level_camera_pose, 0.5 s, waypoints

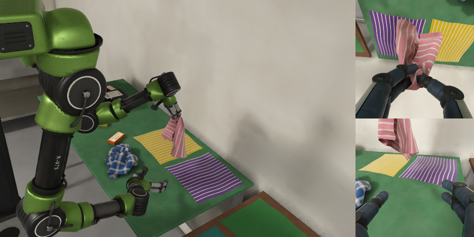R -20 920 1014, 48 37 79, 85 0 -52, 89, tips 0 -54 146, 12 53 147, -12 53 147. L 48 729 1227, 35 90 26, -60 0 80, 0, tips 0 7 144, 12 -3 146, -12 -4 147. Base. Camera 1071, 4 52 85, 100 -9 0
R495730504548537579585500448089t500500500i500500500m500500500 L512682557535590526440500580000t500500500i500500500m500500500 B500500500

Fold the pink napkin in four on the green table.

R495731510552515584585500447090i500501500 Lt500474484i500521488m500522487
